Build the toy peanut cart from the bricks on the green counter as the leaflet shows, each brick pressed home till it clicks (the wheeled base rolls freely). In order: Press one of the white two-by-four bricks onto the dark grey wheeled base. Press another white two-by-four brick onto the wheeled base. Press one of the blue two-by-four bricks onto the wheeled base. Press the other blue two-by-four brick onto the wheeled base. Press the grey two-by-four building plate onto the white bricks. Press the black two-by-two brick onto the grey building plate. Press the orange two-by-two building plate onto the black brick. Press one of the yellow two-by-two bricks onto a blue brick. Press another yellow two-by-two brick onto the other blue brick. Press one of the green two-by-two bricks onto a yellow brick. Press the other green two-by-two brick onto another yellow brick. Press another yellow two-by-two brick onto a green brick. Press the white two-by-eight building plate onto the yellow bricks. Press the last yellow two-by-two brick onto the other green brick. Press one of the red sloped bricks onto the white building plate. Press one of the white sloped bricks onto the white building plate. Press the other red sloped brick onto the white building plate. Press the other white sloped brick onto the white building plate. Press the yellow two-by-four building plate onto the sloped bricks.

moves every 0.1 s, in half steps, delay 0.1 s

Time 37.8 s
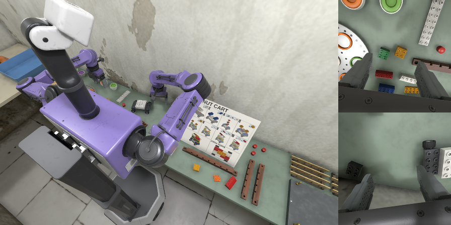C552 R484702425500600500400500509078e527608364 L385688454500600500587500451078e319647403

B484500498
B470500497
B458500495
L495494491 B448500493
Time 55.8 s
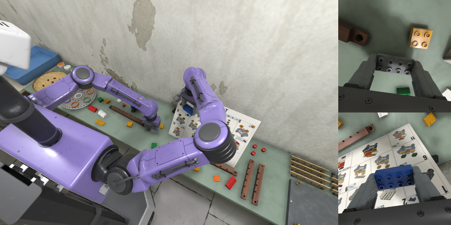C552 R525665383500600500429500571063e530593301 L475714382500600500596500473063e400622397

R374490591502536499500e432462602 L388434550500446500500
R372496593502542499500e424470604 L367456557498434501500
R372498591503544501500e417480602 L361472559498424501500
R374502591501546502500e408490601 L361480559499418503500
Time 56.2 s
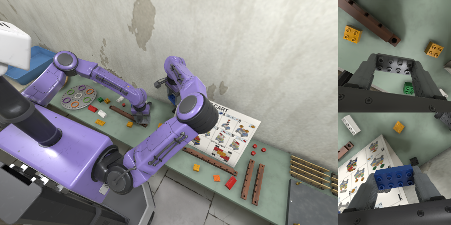C552 R504662399501600499445501584063e518586319 L458701390501600501600499501063e384607403

R376508590501546502500e403502596 L363486558499416503500
R378520591502548499500e400516595 L365488558499414503500
R384544585502548499500 L365488558498412501500
R395572578503546501500 L365488558498412501500
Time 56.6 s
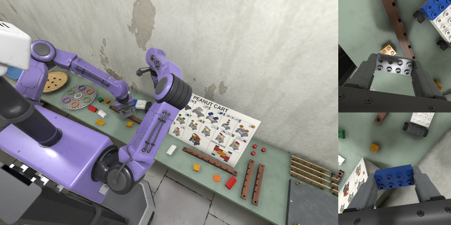C552 R482664415500600499471501596063e501586337 L435698400501600500587499549063e363598405

R413600563503542501500 L363488558499414503500e385472476
R436624548503540501500 L361488559499418503500e381480469
R460638532502536499500 L361488559501424502500e381490462
R480644517502532499500 L363488558501432502500e384498457
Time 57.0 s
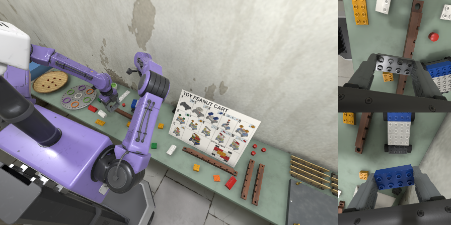C552 R466679427500600499497501600063e487596351 L411695411501600500551500586063e342592402

R494626506502524499500 L380490551499446503500e401506460
R501596502 L407492538499464503500
R504560501502506499500 L441496525499478503500
L470498512
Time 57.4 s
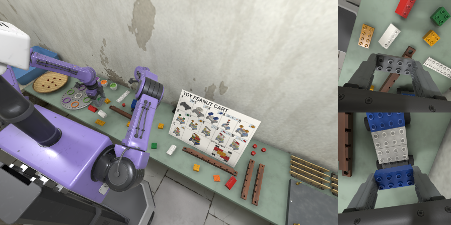C552 R463702429500600499513501599063e482608357 L390693421501600500518500598063e323593395

R504510499 L489500504501496502500
L498500501
hold
hold
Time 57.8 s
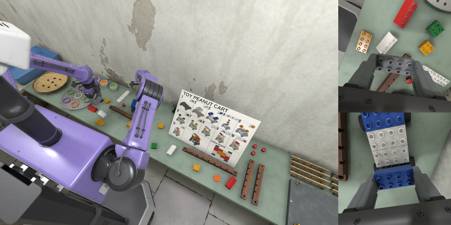C552 R463706429500600500514500599063e482610358 L386693422500600500514500599063e321593393

R502502499
R502506499501502502500
R502520499
R502532499
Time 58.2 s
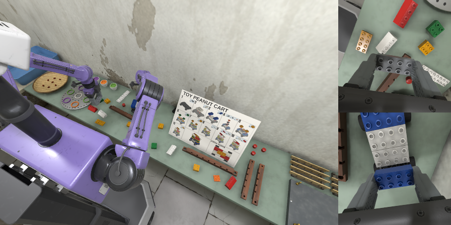C552 R463706429500600500514500599063e482610358 L386693422500600500514500599063e321593394

R500532500
R498520501
R496512501
R497508499
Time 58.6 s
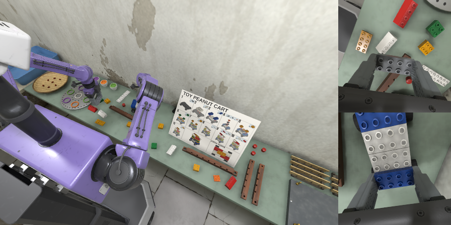C552 R463711429499600500515500599063e482614359 L386693422500600500514500599063e321593394

R499516498
R500524500
R500530500
R500536500
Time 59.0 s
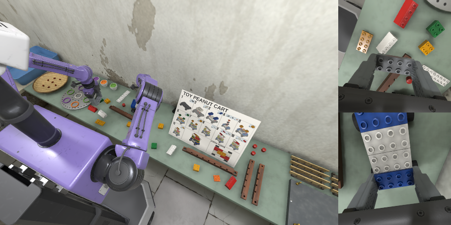C552 R463712429500600500515500599063e481615359 L386693422500600500514500599063e321593394

R502522499
R502506499e508500498
R502502499
hold
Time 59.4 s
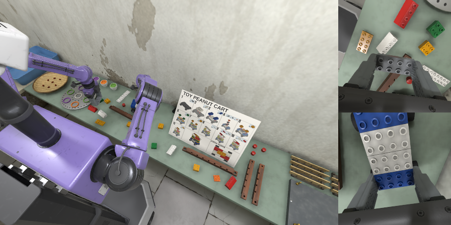C552 R463713429500600501515499599063e481615359 L386693422500600500514500599063e321593394

hold
hold
hold
hold
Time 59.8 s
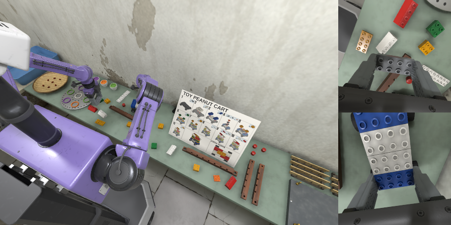C552 R463713429500600501515500599063e482615359 L386693422500600500514500599063e321593394

hold
R500502500500500500511
hold
hold
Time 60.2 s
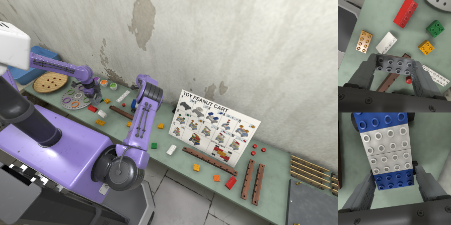C552 R463713429500600501515499599074e482615359 L386693422500600500514500599063e321593394

hold
R500496500 L504500499
R500482500 L517500501
R508468498499496498500 L538502507
R529460493498482494500 L574506514
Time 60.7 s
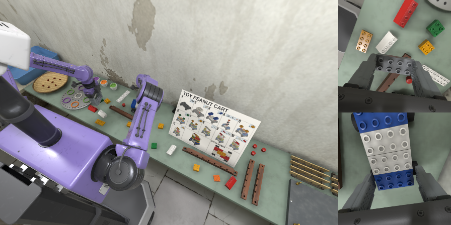C552 R463712429500600500515500599074e482615359 L387693422500600500514500599063e322593394

R557460488498464488500 L607510518e600500544
R587468483500440481500 L634512518e622508547
R605476481502422474486 L647512518e629516541
R612482483507412468500 L651512519e632524533
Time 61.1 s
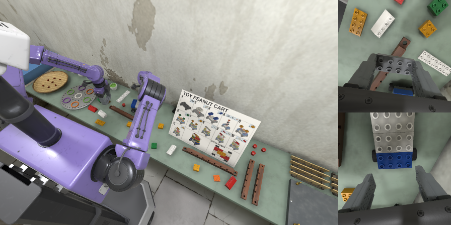C552 R471706428506600501495500600074e486608357 L403695425499600500514500599063e339592401

R610484484509408468500e557458463 L651514519e629534524
R606486485512412471500e566462456 L649518520
R598486485514422477500 L645522521501502497500
R580490489512444484500 L636532519
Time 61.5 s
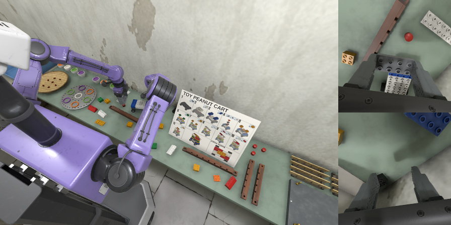C552 R491703424521597513444501583060e496601350 L429697428499600499514501599063e362598405

R558494490508466491500 L616540515
R530498495505484496500 L575544512501500497500
R510498499501494497500 L536540507
R500498500 L508526506
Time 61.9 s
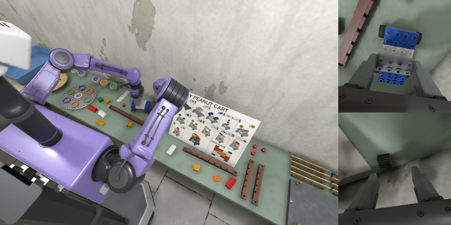C552 R503701422523594525424501565060e504597344 L450704430499600499515501599063e381608405

L499512503
hold
hold
hold
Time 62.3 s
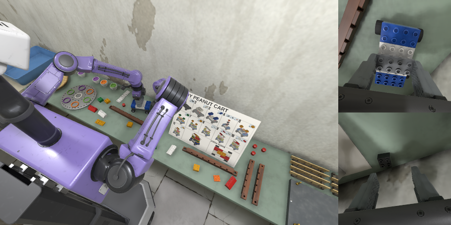C552 R503701423523594525423502564060e503597344 L451707431501600500515500599063e383611405

L500504500
R503502501 L498508501499502498500
R519516507 L498510501
R537534509500502500500 L500510500
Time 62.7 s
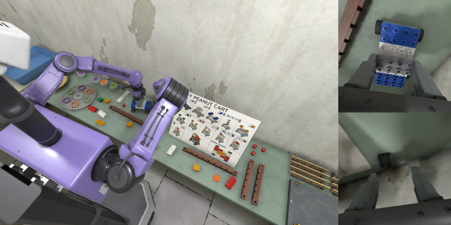C552 R503701423523594525423502564060e503597344 L452708431501600500515500599063e383611405

R537554509 L502516499
R525566507e507548517 L502522499
R512564505 L498530501
R503558503 L496536501
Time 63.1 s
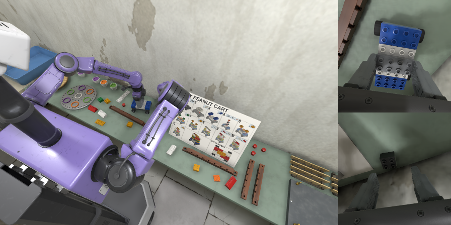C552 R508709424523594525424502565060e505604346 L452709431502600500515500599063e383612405

R501550504 L496522501
R501542504 L496508501
R501528504 L498504501
hold
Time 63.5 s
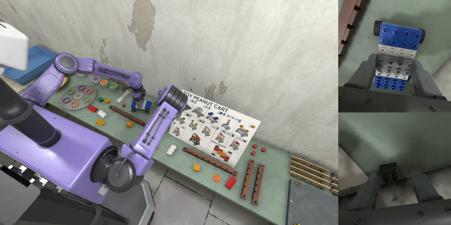C552 R509718424524594525424502565060e504610349 L452710431502600500515500599063e384612405

hold
hold
R500500500500500500460 L498504501500500500511
R501502502500500500460
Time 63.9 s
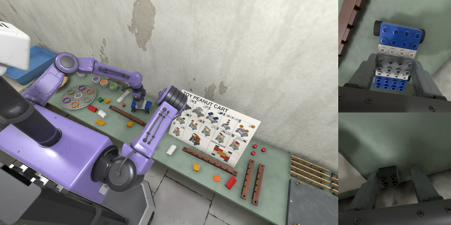C552 R509720424524594525424502565060e504611349 L452710431502600500515500599063e383612405

R500502500500500500460
R500500500500500500490
R500490500500500500490 L499490498500498500500e492498502
R500472500500500500490 L499474496500496500500
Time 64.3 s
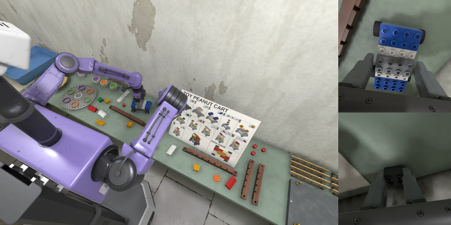C552 R509720424523594525424502565031e504611349 L451710431502600500515500599074e383612405

R498446501500498500500 L492460482500478500500
R492424501500494500500e515456474 L481456454500450500500
R470420503500474500500 L471464428498422501472
R438432509500446500500 L466476412498400501500
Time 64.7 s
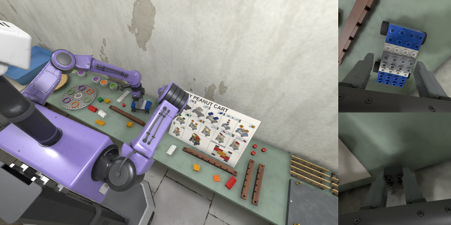C552 R509712425523594525423502564031e505606347 L450705428502600500503500600074e381606404

R410452514501418502500 L462488407499390503500
R397466518501398502500e537514478 L462496407499384503500e521422441
R396474516501388502500e545536482 L460500408497384503500
R400478515501382502500e543554489 L462502407496388501500
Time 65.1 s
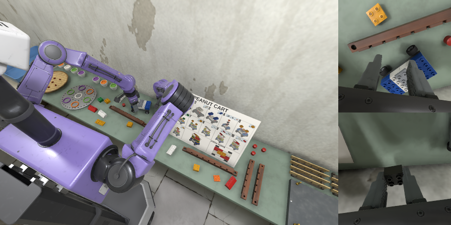C552 R495702427510594532403501526031e509602343 L444702412501600501442500582046e383591396

R401480513503380501500e533564498 L464504415498406501500
R402482510503380501500e519568507 L472504431498434501500
R400484509503380501500e500568519 L479504454498462501500
R397486508500382500500e477562533
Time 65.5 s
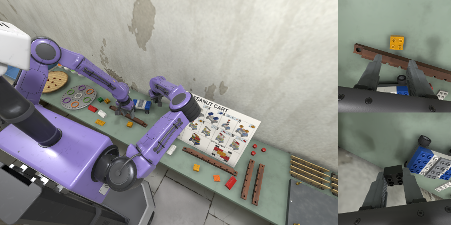C552 R477698429485594531411501455031e515612342 L437702397500600501407500535046e387581384

R396496508500386500500e456564546 L496500493500494500500
R395508506500394500500
R413524505501416502500 L500500500
R444536501500446500500
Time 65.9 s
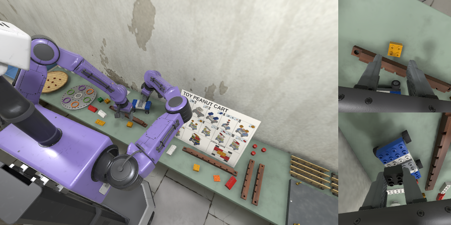C552 R459697431469594513461500408031e509624349 L436702395500600500404500528046e388579382

R475534502500474500500
R494522500502490499500
hold
hold
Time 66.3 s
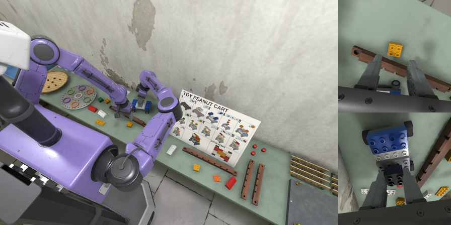C552 R452703431466594505485500401031e502630353 L436702395500600500404500528046e388579382

R500500500
hold
R501502502
R500506500
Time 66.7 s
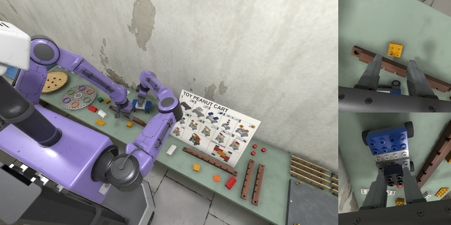C552 R452703431466594505485500401031e502630353 L436702395500600500404500528046e388579382

R502508499499500503500
R500510500
R500512500
R498516501
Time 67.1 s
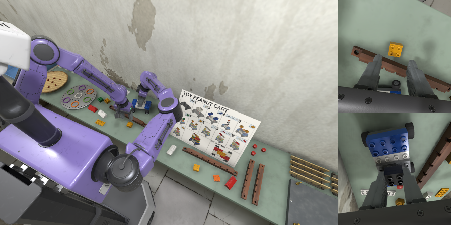C552 R452704431465594505485500401031e502631353 L436702395500600500404500528046e388579382

R498520501
R498528501
R500524500
R504510499
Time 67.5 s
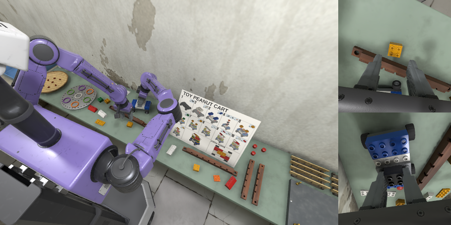C552 R451706431465593506485500401031e501632354 L436702394500600501404500528046e388579382

R504504499
hold
hold
hold
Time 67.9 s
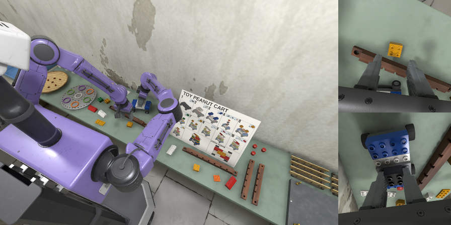C552 R452706431465594505485500401031e502631353 L436702395500600500404500528046e388579382

hold
hold
hold
hold
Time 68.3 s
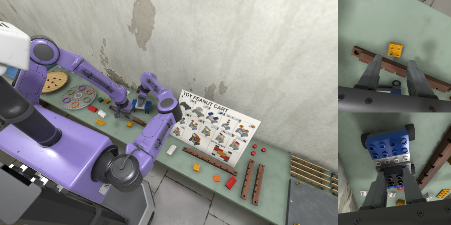C552 R452706431465594505485500401031e502631353 L436702395500600500404500528046e388579382

hold
R500504500500500500511
hold
R500502500
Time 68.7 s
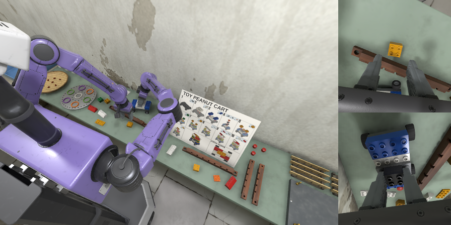C552 R452706431465594505485500401042e502631353 L436702395500600500404500528046e388579382

R500486500
R499468498
R506436492e520470490
R517402482500500500504e534450481
